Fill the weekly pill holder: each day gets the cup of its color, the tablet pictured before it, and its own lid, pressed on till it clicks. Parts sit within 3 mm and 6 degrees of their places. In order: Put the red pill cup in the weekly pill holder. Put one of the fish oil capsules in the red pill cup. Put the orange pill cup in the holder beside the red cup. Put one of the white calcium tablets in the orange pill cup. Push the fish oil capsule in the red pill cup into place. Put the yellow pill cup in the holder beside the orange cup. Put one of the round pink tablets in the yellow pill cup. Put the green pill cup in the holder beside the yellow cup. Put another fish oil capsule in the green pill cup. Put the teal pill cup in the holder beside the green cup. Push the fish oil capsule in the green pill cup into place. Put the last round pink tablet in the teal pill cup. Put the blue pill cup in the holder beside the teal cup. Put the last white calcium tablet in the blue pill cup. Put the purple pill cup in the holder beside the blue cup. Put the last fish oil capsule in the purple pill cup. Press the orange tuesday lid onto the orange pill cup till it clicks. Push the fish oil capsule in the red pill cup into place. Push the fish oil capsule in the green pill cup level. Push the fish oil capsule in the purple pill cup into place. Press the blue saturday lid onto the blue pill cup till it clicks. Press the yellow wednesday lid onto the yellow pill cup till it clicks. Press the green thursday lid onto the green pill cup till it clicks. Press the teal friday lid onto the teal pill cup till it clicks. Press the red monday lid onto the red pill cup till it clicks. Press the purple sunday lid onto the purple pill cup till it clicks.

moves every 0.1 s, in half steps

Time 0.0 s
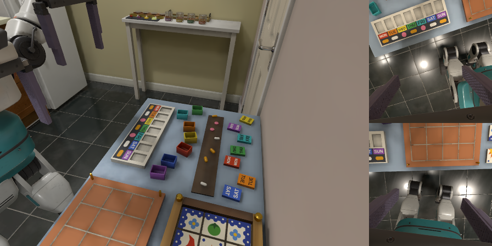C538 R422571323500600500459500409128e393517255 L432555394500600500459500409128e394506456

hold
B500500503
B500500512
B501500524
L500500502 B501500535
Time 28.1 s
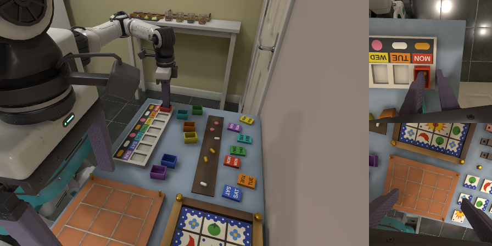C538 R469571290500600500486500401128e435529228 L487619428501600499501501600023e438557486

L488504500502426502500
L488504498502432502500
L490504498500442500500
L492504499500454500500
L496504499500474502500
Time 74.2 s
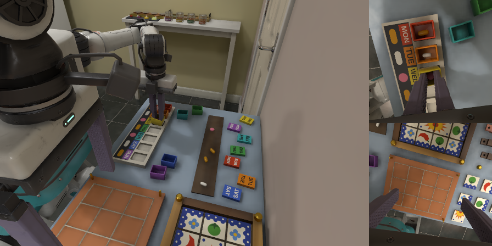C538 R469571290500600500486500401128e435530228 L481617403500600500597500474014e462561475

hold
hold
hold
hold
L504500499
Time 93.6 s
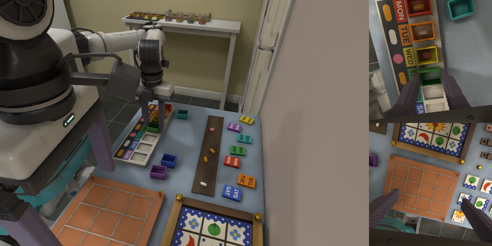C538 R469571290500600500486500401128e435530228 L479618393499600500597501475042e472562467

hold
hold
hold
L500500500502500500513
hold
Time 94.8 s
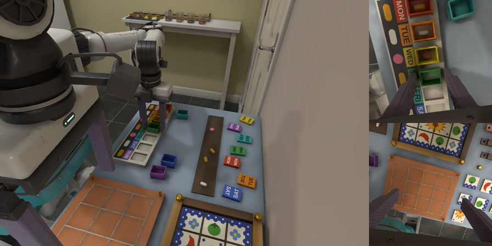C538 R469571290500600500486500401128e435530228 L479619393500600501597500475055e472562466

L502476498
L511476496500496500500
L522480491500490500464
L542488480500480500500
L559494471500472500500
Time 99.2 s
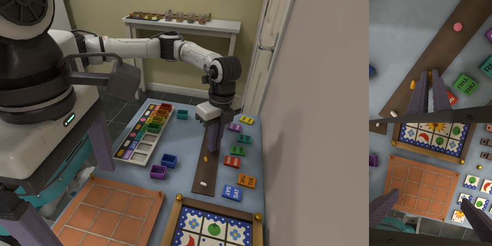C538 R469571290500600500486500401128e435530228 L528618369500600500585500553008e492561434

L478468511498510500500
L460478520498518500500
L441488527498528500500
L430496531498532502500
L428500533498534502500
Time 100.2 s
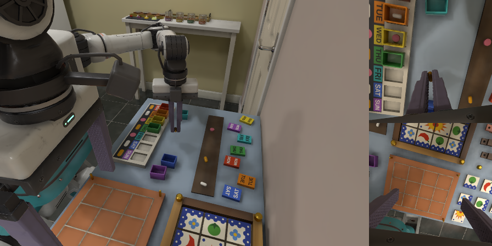C538 R469571290500600500486500401128e435530228 L496613384500600495600500503008e479561459

L430502533498532502500
L436504530498528502500
L446504524498526502500
L461504516498518502500
L478504511500510502500
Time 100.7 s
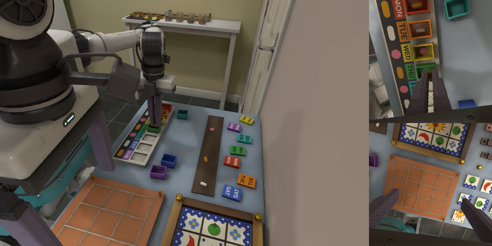C538 R469571290500600500486500401128e435530228 L480614391499600492597499477008e469562469

L491504507
L498502502500502500500
hold
hold
hold
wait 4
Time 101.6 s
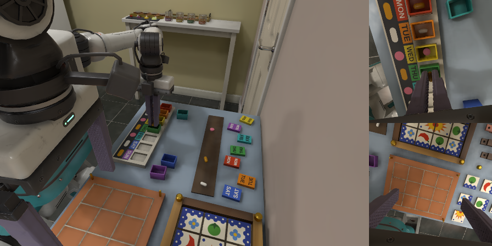C538 R469571290500600500486500401128e435530228 L479614392498600492597500475008e468562470

L502506500
L502512502
L499510504
L499504504
L500506502506500499500
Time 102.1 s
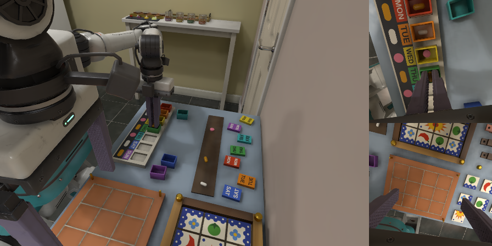C538 R469571290500600500486500401128e435530228 L479616393498600493597500475008e468563471

L502512500511500498500
L500522500511500498500e519500485
L498526500509500497500
L500516500
L500506500
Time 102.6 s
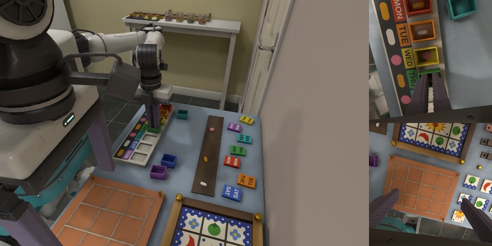C538 R469571290500600500486500401128e435530228 L479621393500600500597500475008e472563467

hold
L500500500
L500500500500500500510
L500500500500500500504
hold
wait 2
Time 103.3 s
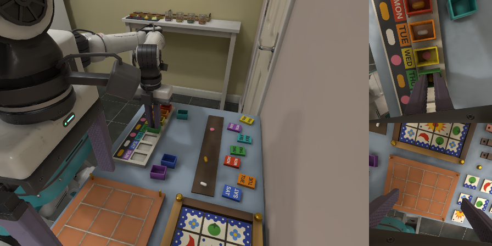C538 R469571290500600500486500401128e435530228 L479621393500600500597500475012e472563467

hold
hold
hold
L500484500
L500468500
L500466500500498500500
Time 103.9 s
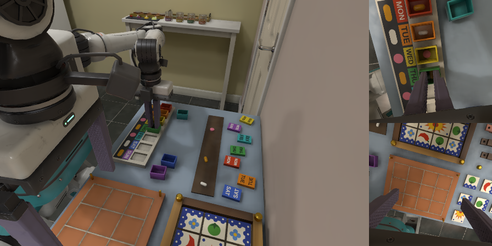C538 R469571290500600500486500401128e435530228 L479617393500600500597500475012e472562467

L500476500500492502500
L497486495500462500500
L491494492500430500511
L489498490500412500500
L491502491500406500500
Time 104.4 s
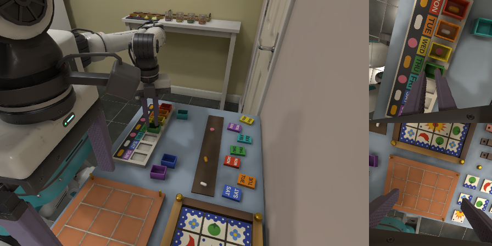C538 R469571290500600500486500401128e435530228 L477614391500600500595500530024e474560465

L491504491500410500500e507490493
L491504491500420500500
L495502495500452500500
hold
hold
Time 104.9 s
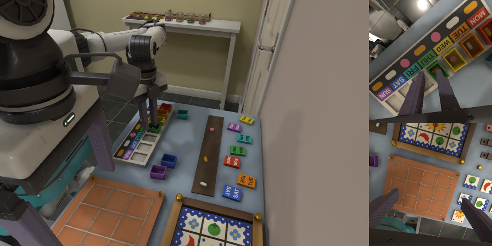C538 R469571290500600500486500401128e435530228 L476615390500600500572500570023e475559464

hold
L500512500
L498522500500504500500
L495520503500526500500
L497514506500546500500
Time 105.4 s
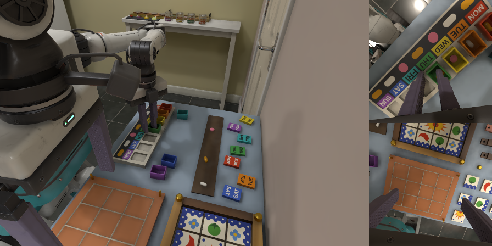C538 R469571290500600500486500401128e435530228 L475618390500600500580500559023e475561464

L497512504500530500500
L500510500500502500500
L503504496500472500500
L505504495500446502500
L507504495500430502500
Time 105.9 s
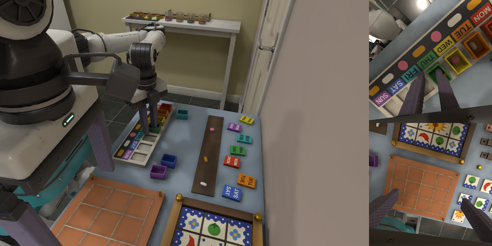C538 R469571290500600500486500401128e435530228 L476619389500600500568500573023e475562464

L509504495500424500500
L511504498500420500500e502494498
L512504500500420502500
L512504502502420502500
L512504502502420500500
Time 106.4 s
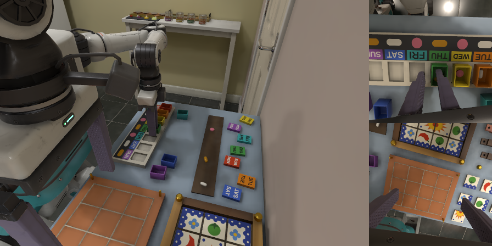C538 R469571290500600500486500401128e435530228 L479619388500600500508500600023e476561463

L510504504500424500500
L510504504500432500500
L507504505500444500500
L505504505500456500500
L503504505502474502500
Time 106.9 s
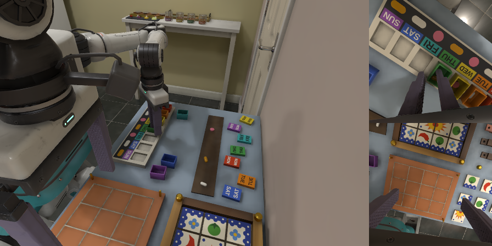C538 R469571290500600500486500401128e435530228 L481619389501600499450501586023e475561463

L502504502
L500504502500498500500
hold
hold
hold
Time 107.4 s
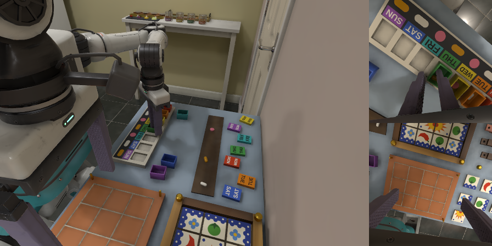C538 R469571290500600500486500401128e435530228 L481619389500600499448501585023e475562463

L500500502
L500498502500504500500
L498492500500518500500
L494486497500536500500e502488498
L492478497500556500500
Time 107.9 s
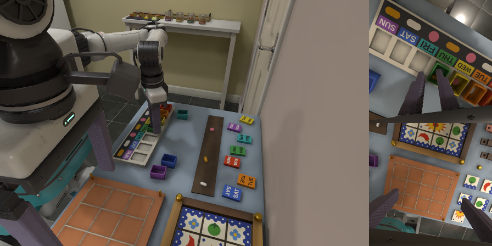C538 R469571290500600500486500401128e435530228 L480617389500600500466500594023e476560463

L492474499500566500531
L499480504500552500500
L508488511500536500500
L521492524500542500500
L529496535500558500500
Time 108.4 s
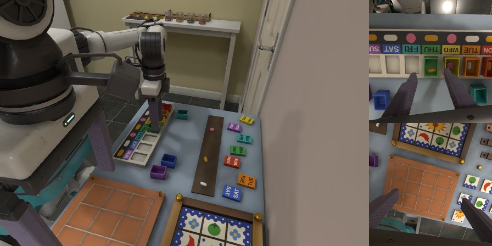C538 R469571290500600500486500401128e435529228 L483613392500600500515500599054e474559465

L532500540500570500500
L536500540500574500500
L536500540500574500500
L536500542500574498500
L536500542500574498500
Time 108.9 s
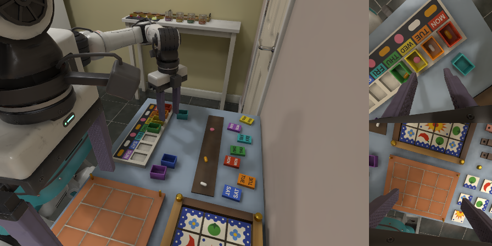C538 R469571290500600500486500401128e435529228 L492613404500600499575501566054e466560472

L534500542502574500500
L534502542502574500500
L536502540500572498500
L533502536500566498500
L526502530500558500500
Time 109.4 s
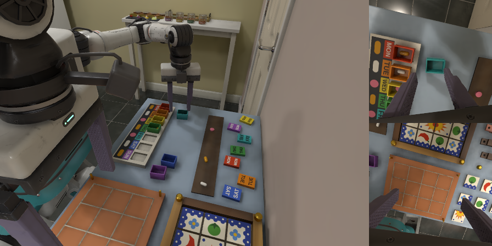C538 R469571290500600500486500401128e435529228 L502613414500600500600500506054e461561476

L519502523500540500500
L512502514500524500500
L505502505
hold
L500500500500500498500
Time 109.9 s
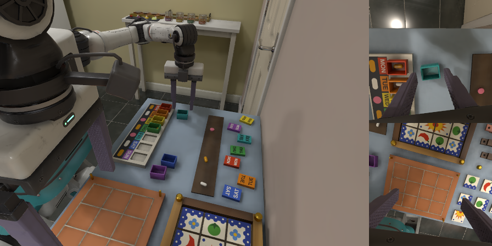C538 R469571290500600500486500401128e435529228 L504614417499600500599501490054e460561476

hold
hold
L500518500
L500534500500502500500
L500532500
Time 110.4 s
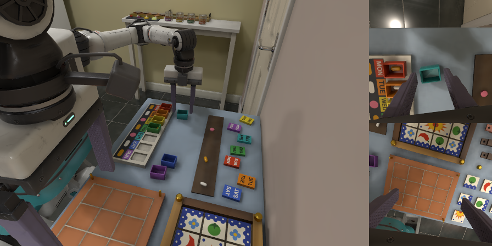C538 R469571290500600500486500401128e435529228 L504618417500600500599500489054e459562477

L500522500
hold
hold
L500500500
L500500500502500500483
hold
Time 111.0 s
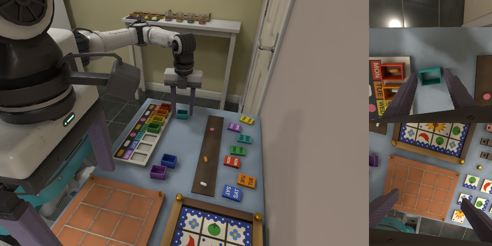C538 R469571290500600500486500401128e435529228 L504620417500600500599500489054e459563477

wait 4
L500500500500500500495
hold
hold
L500476500e504486499
L498454498
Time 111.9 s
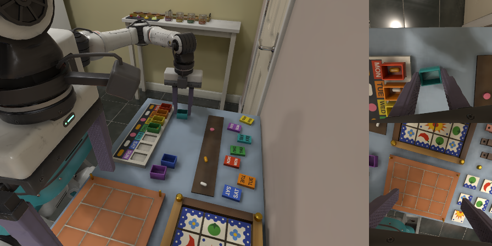C538 R469571290500600500486500401128e435530228 L504618417500600501599500489042e460562477

L491452491498500502500
L481462477498502502500
L466476456497506504500
L453486438497508506500
L444494430497508506500
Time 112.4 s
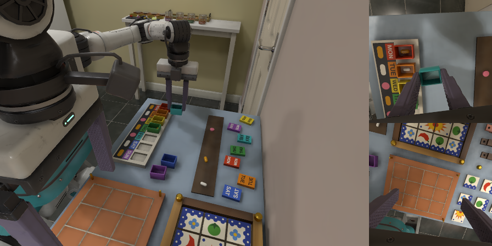C538 R469571290500600500486500401128e435530228 L497609408498600499599502485042e464559474

L441500426497508506500
L441500424495508505500
L443500426495508505500
L448502435495508505500e539496458
L456506444497506506500e534496463
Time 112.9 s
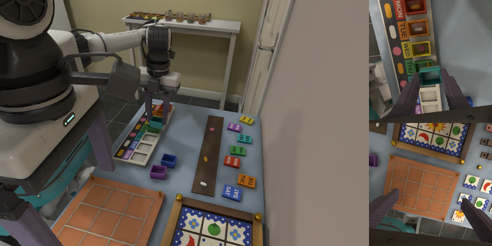C538 R469571290500600500486500401128e435530228 L481609388494600496597505477042e476559463

L468514460497504504500
L482520475498504502500
L492522489498502502500
L496518497
L500510500
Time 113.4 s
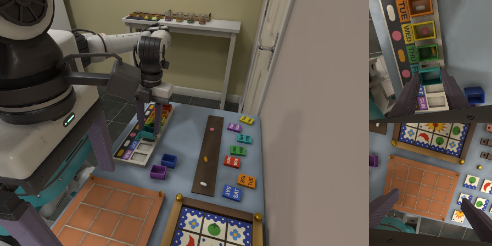C538 R469571290500600500486500401128e435530228 L476614382491599495597507475042e479561459

hold
hold
hold
L500506502
L502512502
L504510503502500500500
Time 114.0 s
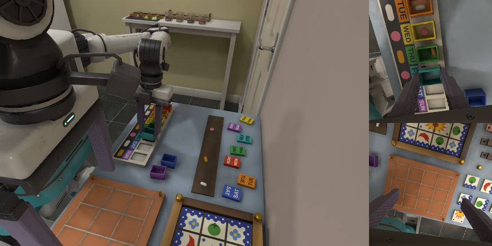C538 R469571290500600500486500401128e435530228 L476616382491599495597507475042e479562459

L504506503502500498500
L502506500505500493500
L500508500506500489500
L498508500506500489500
L498508500506500491500
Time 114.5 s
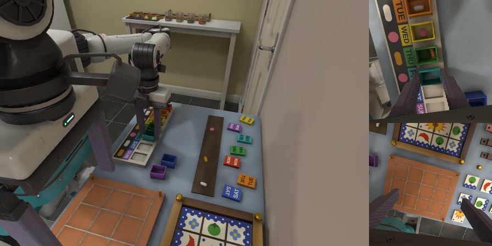C538 R469571290500600500486500401128e435530228 L476618382498600499597502475042e481562457

hold
L500502500
hold
hold
L500500500500500500513
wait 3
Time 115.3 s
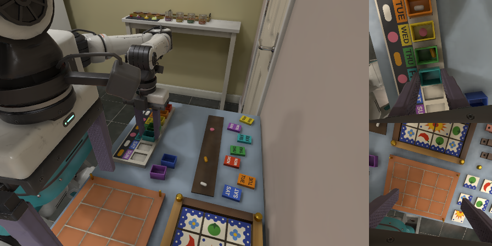C538 R469571290500600500486500401128e435530228 L476618382500600501597500475043e482562456

hold
hold
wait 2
L500494500
L500488500500500500510
L500484500
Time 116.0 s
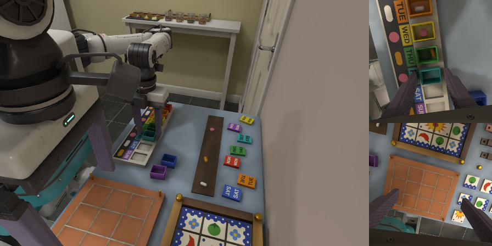C538 R469571290500600500486500401128e435530228 L476617382500600501597500475055e482562456

L500480500500498500500
L500482500500490500500
L502488500500476500500
L502494502500456500500
L502498502500436500500
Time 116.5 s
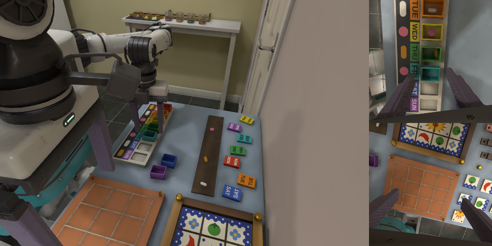C538 R469571290500600500486500401128e435530228 L476613382500600501600500501065e482560456

L502500502500426500500
L504500503500424500500e499492506
L504500503500422500500
L502500502500422500500
L502502502500422500500
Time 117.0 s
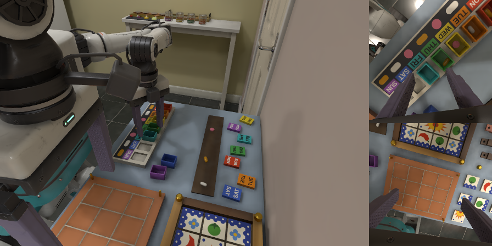C538 R469571290500600500486500401128e435530228 L477613383499600500573500568065e481558457

L504504503500424500500
L504504503500432500500e495490507
L502504502500442500500
L500504500500458498500
L500504500500474498500
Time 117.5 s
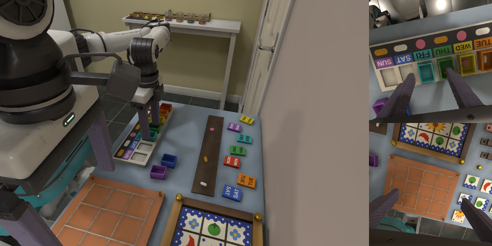C538 R469571290500600500486500401128e435530228 L477614383500600500528500596065e480557458

L500502500500488500500
hold
hold
L500512500
L498522500
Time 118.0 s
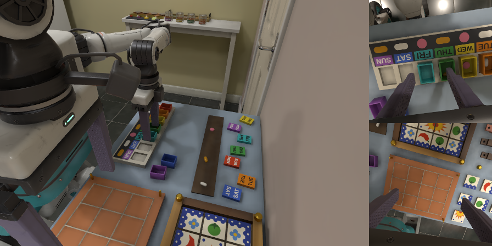C538 R469571290500600500486500401128e435530228 L477616383500600500524500597065e480557458

L500522500
L502516500
L502510500
L500506500
L496504501
